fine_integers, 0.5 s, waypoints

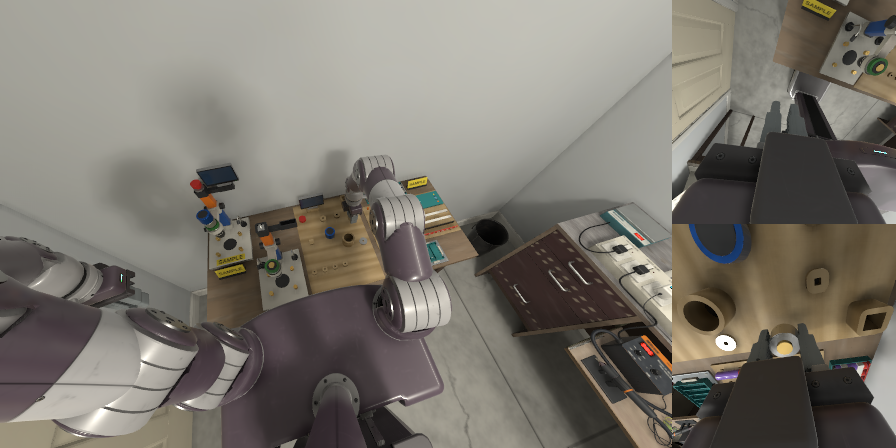R 531 -244 57, 0 0 -100, 100 1 0, 39. L 232 371 416, 0 0 -100, 14 -99 0, 13. Base. Camera 9 -19 925, 50 -14 -86, -27 -96 0
53050,-24381,5665,22049,22353,-56,3890,23219,37082,41639,31333,2210,58,1274,0,0,0

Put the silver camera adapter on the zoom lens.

43167,-13519,17869,20895,23392,-81,2892,23149,37168,41633,31315,2209,77,1274,1,4,1
